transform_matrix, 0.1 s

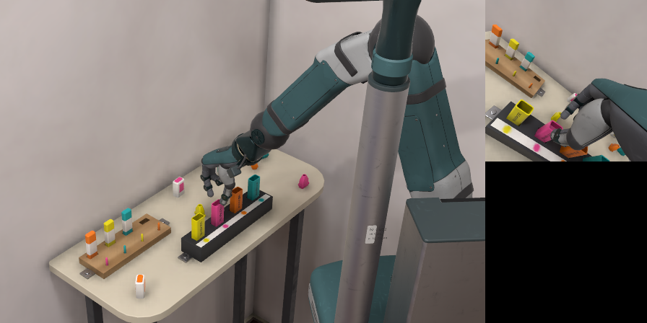R 409 349 106, -1 3 -100, 76 65 1, 11, tips 15 28 125, 15 66 126, 7 43 74. Base. Camera -905 455 1083, 82 -10 -56, -10 -99 3
matrix: -0.651 0.759 -0.011 0.409 0.758 0.651 0.032 0.349 0.032 0.012 -0.999 0.106; gripper: 0.011; thumb: 0.015 0.028 0.125; index: 0.015 0.066 0.126; middle: 0.007 0.043 0.074
base: 0.000 0.000 0.000

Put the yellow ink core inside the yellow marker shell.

matrix: -0.661 0.750 -0.023 0.404 0.749 0.661 0.041 0.371 0.046 0.010 -0.999 0.113; gripper: 0.012; thumb: 0.015 0.027 0.125
